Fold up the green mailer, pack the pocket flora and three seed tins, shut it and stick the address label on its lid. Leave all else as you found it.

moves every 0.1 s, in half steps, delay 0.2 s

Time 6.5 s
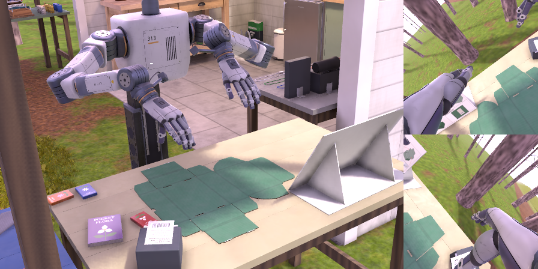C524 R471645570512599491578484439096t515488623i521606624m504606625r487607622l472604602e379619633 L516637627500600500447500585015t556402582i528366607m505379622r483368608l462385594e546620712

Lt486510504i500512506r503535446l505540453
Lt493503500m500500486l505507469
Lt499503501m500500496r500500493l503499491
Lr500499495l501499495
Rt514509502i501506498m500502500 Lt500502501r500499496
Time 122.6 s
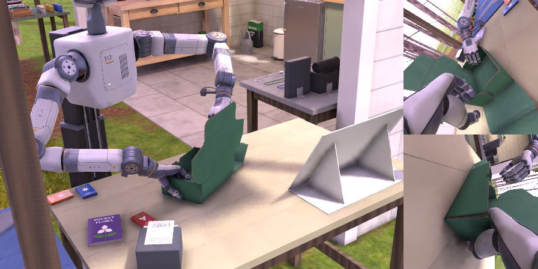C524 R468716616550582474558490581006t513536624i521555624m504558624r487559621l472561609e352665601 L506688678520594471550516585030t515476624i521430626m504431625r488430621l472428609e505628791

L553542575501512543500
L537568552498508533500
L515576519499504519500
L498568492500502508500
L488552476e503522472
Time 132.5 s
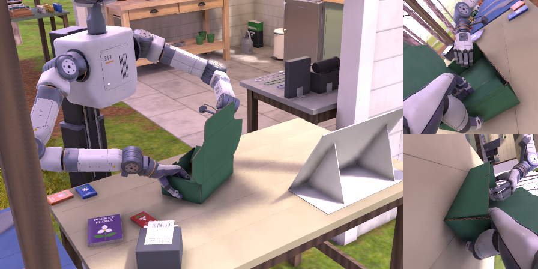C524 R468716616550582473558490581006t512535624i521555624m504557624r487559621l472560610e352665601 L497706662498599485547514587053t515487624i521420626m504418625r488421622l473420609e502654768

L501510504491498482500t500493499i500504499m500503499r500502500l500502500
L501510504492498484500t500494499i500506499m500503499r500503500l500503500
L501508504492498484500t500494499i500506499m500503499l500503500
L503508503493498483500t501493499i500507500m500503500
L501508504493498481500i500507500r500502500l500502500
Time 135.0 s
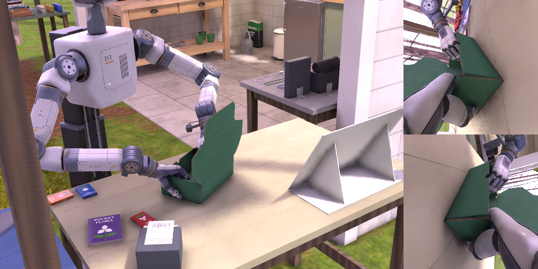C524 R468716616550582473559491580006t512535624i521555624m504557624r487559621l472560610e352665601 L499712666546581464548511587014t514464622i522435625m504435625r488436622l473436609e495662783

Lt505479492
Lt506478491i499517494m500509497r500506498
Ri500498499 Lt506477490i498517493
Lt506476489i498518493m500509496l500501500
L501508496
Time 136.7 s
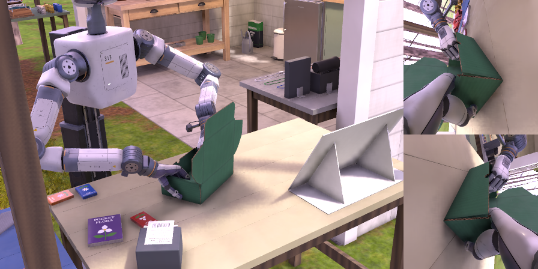C524 R468716616550582473559491580006t512535624i520555624m504557624r487559621l472560609e352665601 L499712666546582465549510587010t514462622i521438625m504437624r487437622l472438609e495662783

Ri500498499
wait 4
L501502496
hold
hold
Ri500499500 L501500496
hold
L501502496
L501512498
L501520498
L499526498
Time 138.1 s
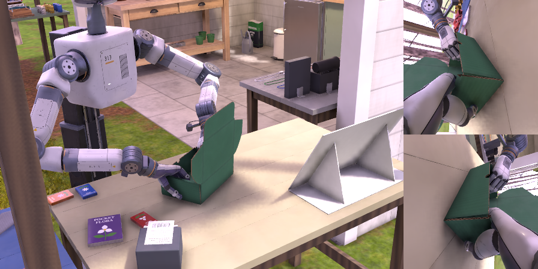C524 R468716616550582473559491580006t512535624i521555624m504557624r487559621l472560609e352665601 L499712666546582465549510587010t515463622i521438625m504438624r488438621l473438609e495661783

L499532498
L499540496t510476490
L499546496t505474488m500505498r500503499l501501500
Rl500498500 L499550498i500510496
L499556498r500502500
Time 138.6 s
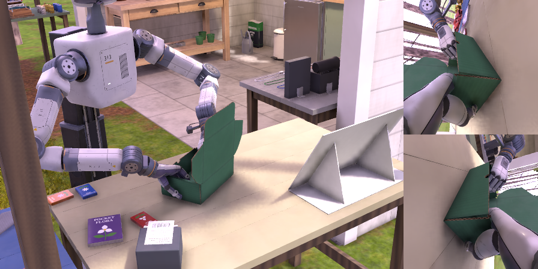C524 R468716616550582473559491580006t512535624i520555624m504557624r487559621l472560609e352665601 L499713666546581464549511587006t514462621i520442623m504440623r488439621l472439609e494663783

L499558498
Rl500497499 L501556498
Lt508474488r501503499
hold
Rm500499500
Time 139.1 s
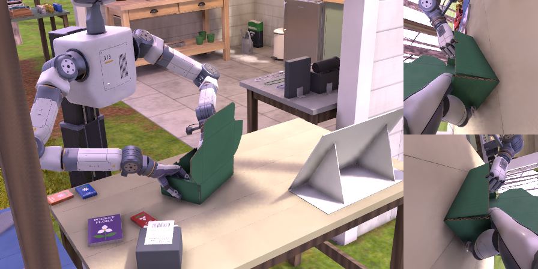C524 R468716616550582472559491580006t512535624i520555624m504557624r487559621l472560610e352665601 L499715666545582465547512587004t510462621i520445622m504442622r487440621l472438609e494663782

Lr500503499
hold
R501512498501496498500t502507499r500499500l500499500 L501546498t505486495i500504498m500501499r500501500
R503506497501494498500t500501500i500501500m500500499r500501500l500501500 L501536498t501500500i500500501m500501500r501500500l500500501
R505502495501492498500t500498500i500502500m500502500r500502500l500502500 L501528498t500502500i500498500m500498500r500498500l500498500
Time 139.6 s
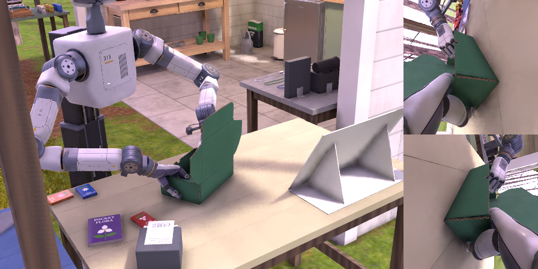C524 R468716617550582472559491580006t512534624i520555624m504557624r487559621l472559609e352665601 L499715666545582465547512587004t509462621i520445622m504442622r488441621l472438609e494663782

R504498493501492498500t500496499i500505500m500505500r500505500l499504500 L501518498t501503500i500495500m500495500r500495500l500495500
R502496493501494498500t500490500i500512501m500511501r500510500l500513500 L504508499t503510500i500489501m500489501r500490500l501491500
Rt501489500i500514501m500513501r500510500l500513500 L504500501t505512502i500489502m500490502r500489500l500490500
Rt502492500i500511501r500509500 L502496501t505511502i501491502m500492502l500492500
Rt502497500l501504499 Lt503505502i501494502m500496502r499496501
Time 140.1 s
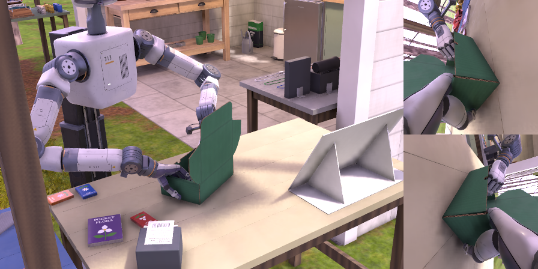C524 R468715616552582475555490583017t512529624i521560624m504562624r487564621l471565610e352664600 L498715665543583465548511587016t509469622i520439623m504437622r488435621l473433609e495663782

R500492500501498502500 Lt502501501
R498472499503498505500i500501500m500501500 Li500498501m500499501
R498456499507500511500 L500490500501500502500i500499500
R496448499512502515500 L501472502503502505500
R494444500516506521500 L501456504507500511500
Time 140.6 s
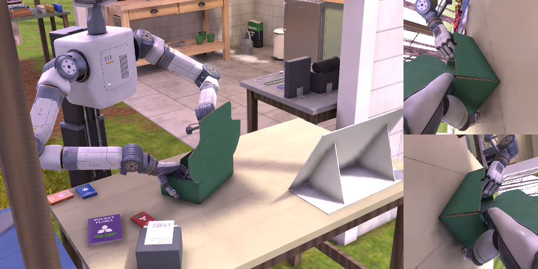C524 R468712616551583477554490583035t515521624i521571625m504572625r487573621l473575609e352663599 L499715665545582465548511587035t515479624i521429626m504428625r487427622l473426609e494663783

R493440498519508524500 L500448506508498516500
R491440498519508526500 L498444507510494522500
R492438500519508526500 L498440507513492527500
R494444500519508524500 L498438507514492531500m500499500
R496454499516506521500 L498438507514492531500
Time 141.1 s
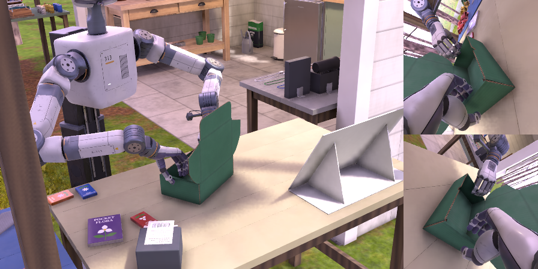C524 R465697616532594488561489579036t515521624i521572625m504572625r487573621l473575609e356657595 L498703667534589471545511589036t515478624i521428625m504428625r487427622l473425609e499656783

R496470499510504514500 L498444507513492527500
R498486499504502507500 L497454505510494522500
L499470504506496515500e509480494
L501486502504498507500e505488497
Le503494497
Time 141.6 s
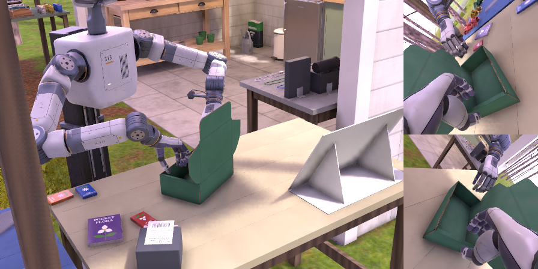C524 R464688616520598496565490575036t515521624i521572625m504572625r487573621l473575609e361653593 L496689669514598483537511592036t515478624i521428625m504427625r487427622l473425609e503647780

hold
hold
Rt500498500i500504500
Rt500485501i501519499m500510500r500504501
Rt500465497i501538493m500527498r500515501l499510499
Rt501452487i500545486m500544491r500536495l498525495
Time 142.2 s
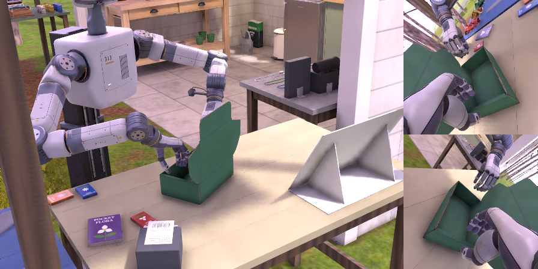C524 R464688616520598496565490575036t515521624i521573625m504572625r487573621l473575609e361654593 L496688669512598484536510593036t515478624i521428625m504427625r487427622l473425609e504645780

Rt499460483i500537484m500545484r500545487l496536486
Rt499476485i500521488r500540483l498533482
Rt500490492m500515491l500520485
Rt501496496r500510493l500512488
Rl500506492
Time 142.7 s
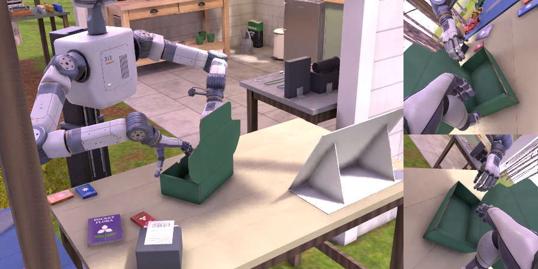C524 R464688616520598496565490575096t514467610i521627609m504625612r487621611l469612596e361654593 L496688669512598484536510593036t515478624i521428625m504427625r487427622l473425609e504645780

R486502487502504501500t500508507i500488510m500488510r500488510l501495505 L505498511499494502500
R460506467503514503500t500512510r500488510l501495506 L514492531500486506500
R431508444503524505500t500511509i500491507m500491507r500489508l501495505 L526486551499476511500
R411510428504530507500i500498501m500499500l500498502 L531482564499468513500
R400514417506532509500t500498498i500497501m500499500r500498501 L533482572500464515500
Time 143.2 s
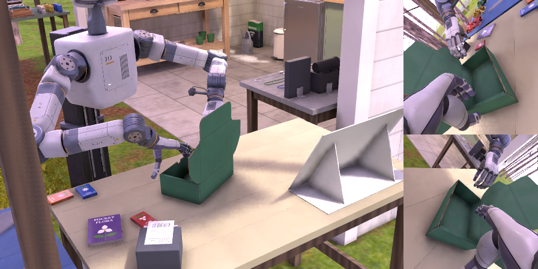C524 R461689613518598496568490572096t515470613i521621615m504622616r487622613l471616593e357652593 L498688672511598485531511594036t515478624i521428625m504427625r487427622l473425609e503645783

R397518413506534509500t500496496i500498501m500497501 L536482575500464515500
R399524415506534509500t500499499m500497502 L534484568499468513500
R400530417504534509500t500503502 L529488556499474511500
R402536418505534511500t500504503i500501500m500501500 L518492537500482508500
R402540416507534511500t500504502i500497502m500498501
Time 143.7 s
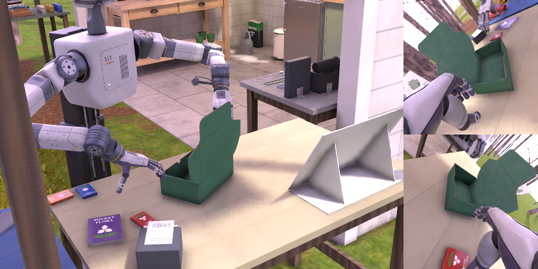C524 R438692595512599497585492552096t515473614i521616617m504618618r487617615l471614595e332635594 L505684688504599486504514599036t515478624i521428625m504427625r487427622l473425609e498640802

R412540424506532509500t501500500i500499500m500499500
R426534439504526507500t500501500m500499500
R452520459501516504500i500502499m500501500 L500500500
R476510479i500501500m500501500 L501500502
hold
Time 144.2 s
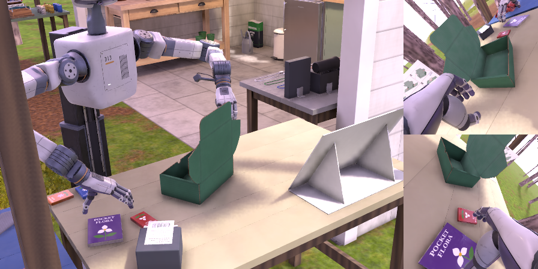C524 R412702574503600500597497524096t515477617i521615618m504616619r487617615l471614595e323617596 L508682694501599486493514599036t515478624i521428625m504427625r487427622l473425609e497638806

R501500502501500502500t500499500
hold
R500500500
hold
hold
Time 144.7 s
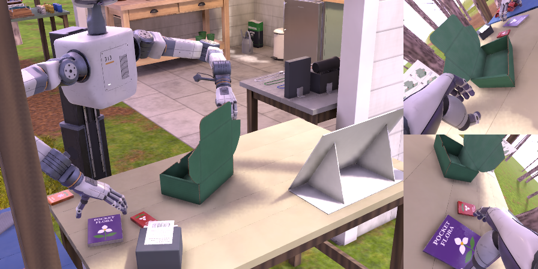C524 R409703572502600501598498521096t515477617i521616618m504617619r487617615l471614595e323616596 L508682694501599486493514599036t515478624i521428625m504427625r487427622l473425609e496638806

L499500502
hold
hold
hold
R501526502
R502552501500498500500
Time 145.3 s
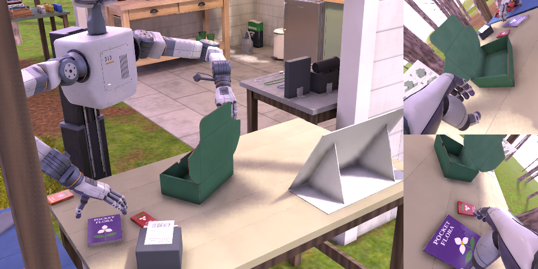C524 R409703572502600501598498521096t515477617i521616618m504617619r487617615l471614595e323616596 L508682694501599486493514599036t515478624i521428625m504427625r487427622l473425609e496638806

R503564503 L500500500
R502556499
R500546500
R498534501
R500518500
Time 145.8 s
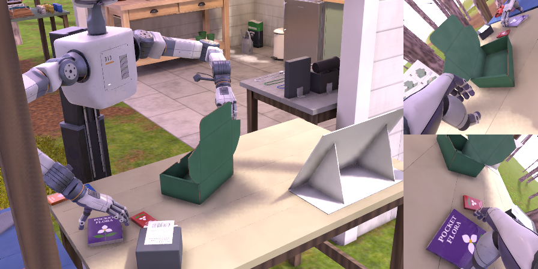C524 R410715572502600501598498522096t515477617i521616618m504617619r487617615l471614595e324625595 L508682694501599486493514599036t515478624i521428625m504427625r487427622l473425609e496638806

hold
hold
hold
Rt500505503i500495503m500495503r500496503l500495504
hold
Ri500495503m500495503r500496503l500495504
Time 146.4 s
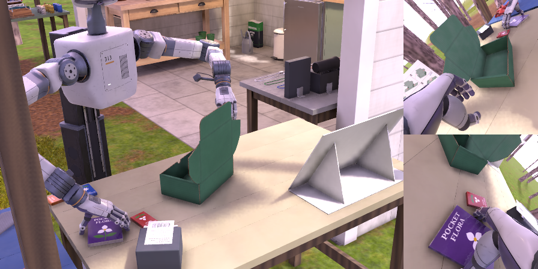C524 R410719572502600501598498522096t515477617i521616618m504617619r487617615l471614595e325628596 L508682695501599486493514599036t515478624i521428625m504427625r487427622l473425609e496638806

Ri500496503m500494503r500495503l501492505
Rt500503502i500496503m500494503r500495503
R498504501t500506503i500493503m500493503r500495503l500495503
Rt500507503i500493503m500492503r500495502
Rt500509503i500499500m500492502r500494501
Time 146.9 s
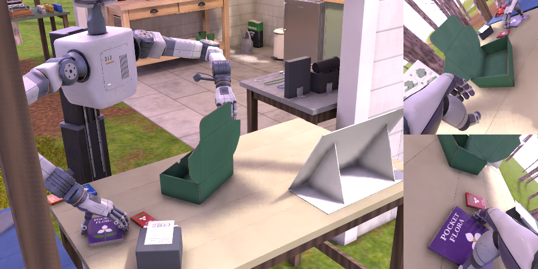C524 R410718572502600500598498522096t515481620i521609623m504613623r487610620l472604602e325628596 L508682695501599486493514599036t515478624i521428625m504427625r487427622l473425609e496638806

Rt500503502m500492502r500495500
Rr500496500l500503498
Rr500501500
Rm500494501l500503498
Rt500515506i500495502m500497501r500499500l500502499
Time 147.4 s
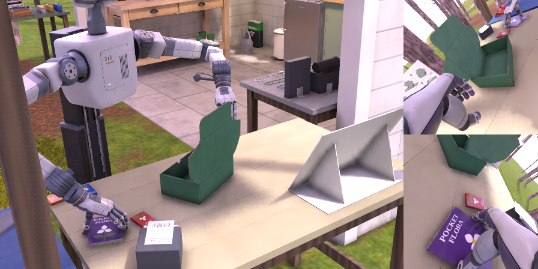C524 R410718572503600500598497522096t515483621i521606624m504609624r487603622l472603603e325628596 L508682695501599486493514599036t515478624i521428625m504427625r487427622l473425609e496638806

Rr500499500l500502499
hold
Rt500512504i500494502m500496501r500498500l500499501
hold
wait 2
Rt500511503r500497501l500499501
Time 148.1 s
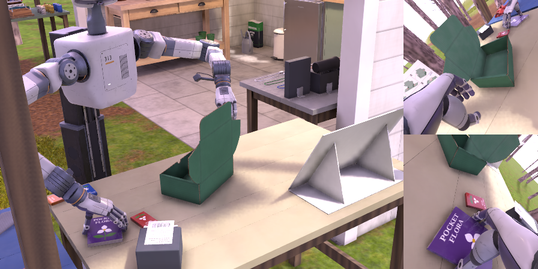C524 R410718572502600500598498522096t515485622i521606624m504610624r487604621l472606601e325628596 L508682695501599486493514599036t515478624i521428625m504427625r487427622l473425609e496638806

R498494501
R498466501
R509438510500496500500i499492502m500498500
R527426526500488500500t500511503m500499500
R548436547500478500500t499511503r501495501
R564452562500470500500t499513503i500495501m500494501
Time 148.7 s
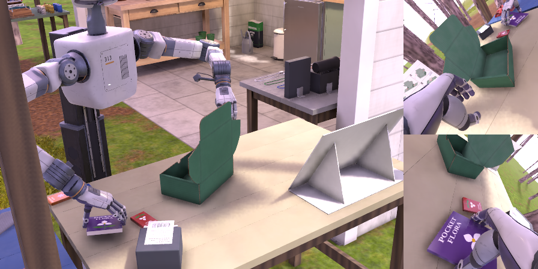C524 R411710573502600500597498523096t515488623i521602625m504606625r487605621l472605602e324623596 L508682694501599486493514599036t515478624i521428625m504427625r487427622l473425609e496638806

R572468570500466500500t500517503i500496501m500495501r501497501e529558492
R577470571500466500500t499517503i500496501e544564488
R575468573500466500500t499517502i500497500m500497500
R573468574502466499500t498516502i500497500m500496500r501497501
R575472573502466499500t498516501i500497500m500494500
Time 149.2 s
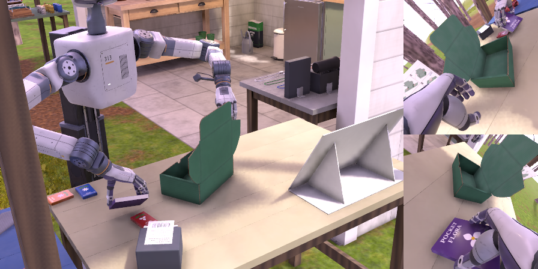C524 R428699589502600501587498549088t517495625i520594627m504603626r486609620l472605602e329631594 L508682694501599486493514599036t515478624i521428625m504427625r487427622l473425609e496638806

R577476573500468500500t498517501i500497500m500492500r502495502
R575480573500472500500m500491501r502493502
R576482575500476500500t498518501i500497500m500489501r502492502
R576488577502480499500t497519501i500497500m500488501r502491502
R578494575499482498500t497521501i500497500r502492502
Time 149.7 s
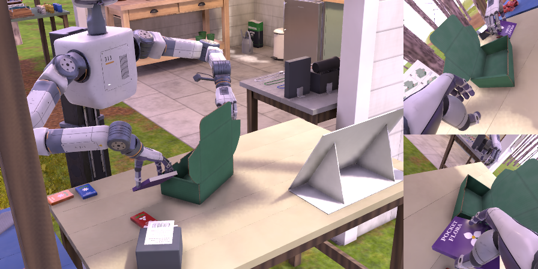C524 R445693606501600501572498569084t517498625i520589627m504605625r486612620l472605602e348647592 L508682694501599486493514599036t515478624i521428625m504427625r487427622l473425609e496638806

R578498575499484498500t497522501i500497500
R578498577499486498500t498523501m501487501
R576500577500486500500t501519498i500495500m500494500r500495501
R576502575500486500500t502527491i500479496m500481498r500496501e596512527
R559502559500488500500t500511498i501506498m500496499r499496500l500497502
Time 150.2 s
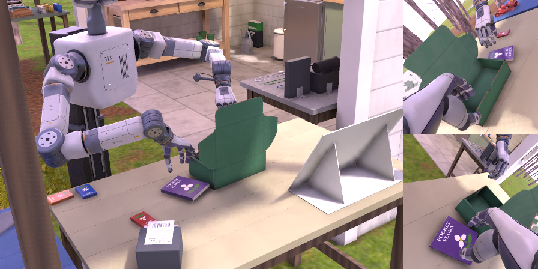C524 R467691627501600501559498581055t515519626i520585627m504593626r488604622l472605602e373657595 L508682694501599486493514599036t515478624i521428625m504427625r487427622l473425609e496638806

R531500531t499499501i501505499m500495500r500497499
Rt499492503i501497500m500495500r500497499
Rt500498501i500495500m500495500r500496500l500497502
R498500501500500500500t500501500i500495500m500495500r500495500l500496502
Ri500495500m500495500r500495500
